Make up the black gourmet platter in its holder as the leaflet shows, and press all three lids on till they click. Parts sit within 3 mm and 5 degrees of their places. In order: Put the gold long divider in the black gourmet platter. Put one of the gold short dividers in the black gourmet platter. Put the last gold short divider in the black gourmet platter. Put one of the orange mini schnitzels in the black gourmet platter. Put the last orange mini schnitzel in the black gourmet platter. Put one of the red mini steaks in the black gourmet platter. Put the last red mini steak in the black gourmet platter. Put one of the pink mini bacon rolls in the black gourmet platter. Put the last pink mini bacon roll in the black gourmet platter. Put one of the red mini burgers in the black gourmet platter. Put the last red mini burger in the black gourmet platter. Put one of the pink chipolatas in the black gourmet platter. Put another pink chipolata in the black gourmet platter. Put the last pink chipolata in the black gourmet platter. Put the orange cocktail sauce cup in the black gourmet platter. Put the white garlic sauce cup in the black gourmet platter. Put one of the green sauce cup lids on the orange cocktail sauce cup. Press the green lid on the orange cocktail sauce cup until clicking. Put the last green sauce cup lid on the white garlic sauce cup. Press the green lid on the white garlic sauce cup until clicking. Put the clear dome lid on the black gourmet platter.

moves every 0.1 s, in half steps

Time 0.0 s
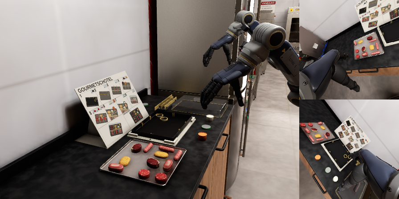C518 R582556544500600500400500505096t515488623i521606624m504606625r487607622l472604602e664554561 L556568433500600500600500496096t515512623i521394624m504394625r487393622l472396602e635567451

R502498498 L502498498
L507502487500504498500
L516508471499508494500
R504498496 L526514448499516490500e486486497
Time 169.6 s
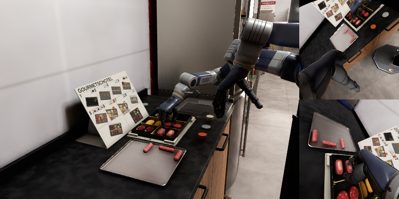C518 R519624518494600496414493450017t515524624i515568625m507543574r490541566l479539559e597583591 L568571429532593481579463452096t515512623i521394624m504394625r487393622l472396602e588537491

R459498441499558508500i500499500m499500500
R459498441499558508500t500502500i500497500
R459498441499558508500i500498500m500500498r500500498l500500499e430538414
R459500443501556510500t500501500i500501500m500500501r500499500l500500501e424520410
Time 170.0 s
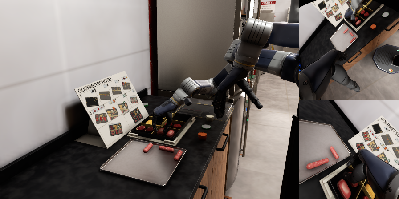C518 R508624504487599499401487496013t515526624i516565625m506543573r490541565l479539559e583595574 L568571429532593481579463452096t515512623i521394624m504394625r487393622l472396602e588537491

R461500443503556510500l500500501e423508404
R463500445503554508500e425498400
R468500453503546506500
R474498460503538506500
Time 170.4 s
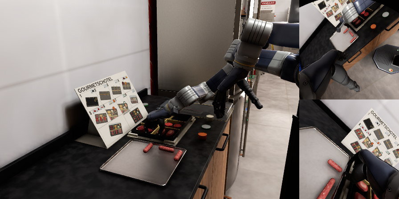C518 R499624494483598506407482533014t515526624i516568625m506543575r490540566l478539560e568595554 L568571429532593481579463452096t515512623i521394624m504394625r487393622l472396602e588537491

R483498471502528504500
R490498483502516502500
R497498492500508502500
R502498498500502502500
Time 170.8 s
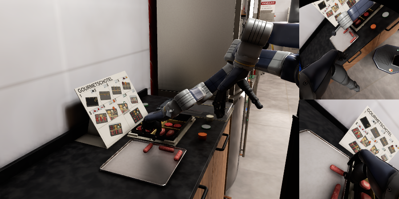C518 R497624490482598509412480543014t515526624i516568625m506543575r490540566l478539560e563593545 L568571428532593481579463452096t515512623i521394624m504394625r487393622l472396602e588537491

hold
hold
hold
R497514492
R493528485
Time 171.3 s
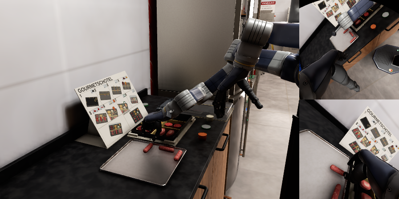C518 R496625490482598509412479543014t515526624i516568625m506543575r490540566l478539560e563593544 L568571429532593481579463452096t515512623i521394624m504394625r487393622l472396602e588537491

R492534483500502500500
R493534485
R497528490
R502520496
